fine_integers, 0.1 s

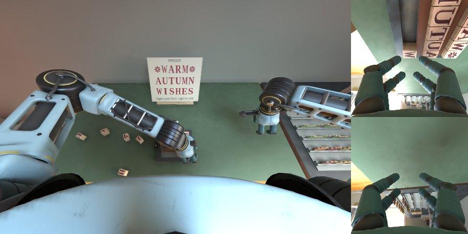R 342 -382 118, -4 -39 -92, 99 -12 1, 39, tips 18 -27 131, 19 27 131, -19 28 131, -19 -27 131. L 242 -72 63, -1 -39 -92, 100 0 -1, 34, tips 18 26 131, 19 -24 131, -19 -16 129, -19 16 129. Base. Head 0 60. Camera 120 -2 585, 50 0 -87, 0 -100 0
34196,-38192,11807,21296,18829,-4241,3863,1837,-2741,13078,1857,2742,13131,-1857,2765,13131,-1857,-2740,13083,24181,-7159,6316,20081,20039,-4129,3392,1842,2596,13114,1857,-2417,13137,-1857,-1610,12853,-1857,1577,12882,0,0,0,-9,10498

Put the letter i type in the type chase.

34164,-38211,11814,21294,18825,-4238,3936,1837,-2746,13074,1857,2826,13127,-1857,2740,13141,-1857,-2718,13069,24061,-7232,7666,20098,20033,-4137,3189,1842,2414,13128,1857,-2427,13131,-1857,-2117,13007,-1857,2140,13036,1,-10,-1,10,10492
